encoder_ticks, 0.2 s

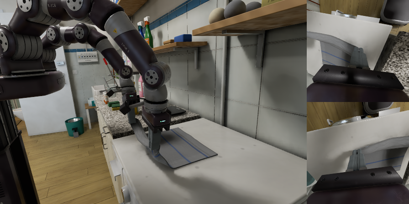R joints 42 54 31 58 8 44 -48, 412 -474 104, -3 16 -99, 1 99 16, 3. L joints -42 64 17 62 34 31 14, 416 -220 104, -6 -33 -94, 0 94 -33, 3. Torso joints 876. Camera 233 -906 357, 38 89 -24, 91 -41 -6
2523,2658,2405,2713,2142,2552,1503,3,1568,2775,2241,2751,2429,2401,2202,3,876

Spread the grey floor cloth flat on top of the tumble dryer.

2549,2734,2405,2674,2163,2542,1459,0,1538,2820,2260,2739,2432,2347,2216,2,876
